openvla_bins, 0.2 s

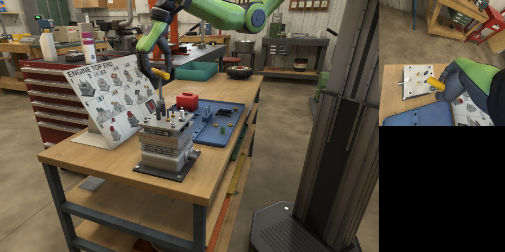R -83 -156 694, 26 79 56, -82 48 -30, 27, tips 15 25 124, 21 67 125, 4 68 125, -13 68 122. Base. Camera 1240, -1 -91 -42

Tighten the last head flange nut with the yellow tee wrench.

127 128 129 139 133 108 73 128 128 128 128 128 128 128 128 128 128 128 128 128 128 128
